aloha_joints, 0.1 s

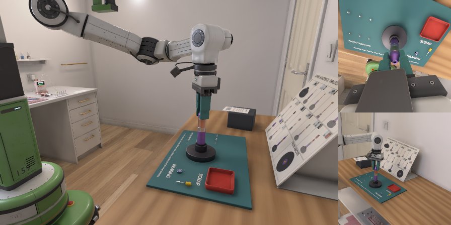R joints -42 67 76 78 -65 -98 -59, 876 7 154, 0 0 -100, 47 -88 0, 24. Torso joints 481. Base. Camera 965 -584 340, -31 90 -29, 95 32 0
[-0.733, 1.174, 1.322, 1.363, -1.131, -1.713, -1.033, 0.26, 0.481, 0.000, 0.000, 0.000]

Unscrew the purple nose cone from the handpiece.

[-0.723, 1.129, 1.253, 1.370, -1.067, -1.760, -1.533, 0.00, 0.481, 0.000, 0.000, 0.000]
